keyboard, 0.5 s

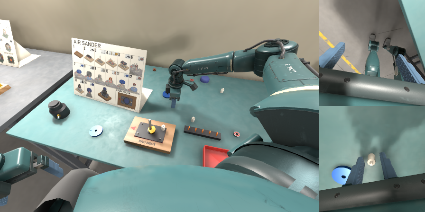R 75 507 479, -1 100 0, -11 0 -99, 34. L -318 375 71, 0 100 -1, 87 0 50, 110. Base. Head -30 48. Camera 528, 0 74 67, 100 0 0

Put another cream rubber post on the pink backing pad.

R> x34
